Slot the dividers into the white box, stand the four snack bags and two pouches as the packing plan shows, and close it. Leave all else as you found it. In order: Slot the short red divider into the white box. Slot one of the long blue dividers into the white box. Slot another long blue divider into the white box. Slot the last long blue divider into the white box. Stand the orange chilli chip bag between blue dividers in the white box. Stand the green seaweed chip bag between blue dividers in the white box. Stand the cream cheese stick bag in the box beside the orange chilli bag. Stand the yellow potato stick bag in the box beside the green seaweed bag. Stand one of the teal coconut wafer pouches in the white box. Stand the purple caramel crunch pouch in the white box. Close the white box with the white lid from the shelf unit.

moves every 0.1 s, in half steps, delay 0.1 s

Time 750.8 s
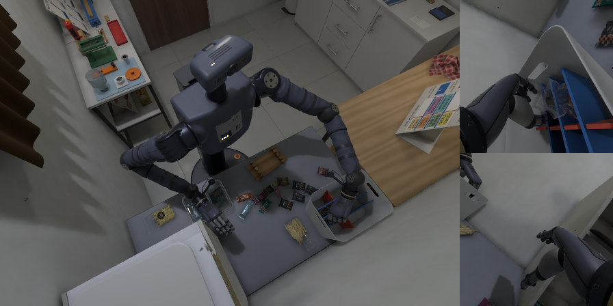C565 R487777287551562441548422460096t515488623i521606624m504606625r487607622l472604602e379745355 L615777295526589464573506568034t515487624i515420625m506456574r490460566l479461560e605725403

L498402498
L490408494500498498500e516456502
L476430486498496496500
L451468469494490490500
L429500455492486484500
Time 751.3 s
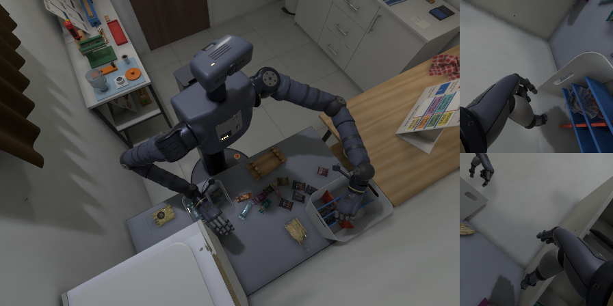C565 R487777287551562441548422460096t515488623i521606624m504606625r487607622l472604602e379745355 L612756293528589463572506570034t515487624i515420625m506456574r490460566l479461559e608717404

L415510448490484480500
L413514446490484480500t500504500i500495500
L419530452490486484500
L435552461492486486500t500505500i500495500
L451576469492490488500t500509500i500491500
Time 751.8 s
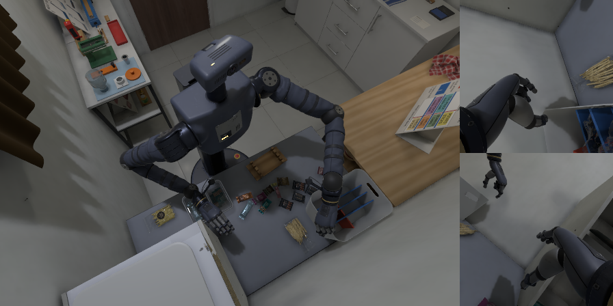C565 R487777287551562441548422460096t515488623i521606624m504606625r487607622l472604602e379745355 L592759280547580462562501578038t515490624i515417625m506456574r490460566l479461559e604721393

L461592475494492490500t500505500i500496500
L466598479496494492500t500511500i500489500
L470590483496494492500t500504500i500496500
L478566488496496494500t500511500i500489500
L488538492498496496500
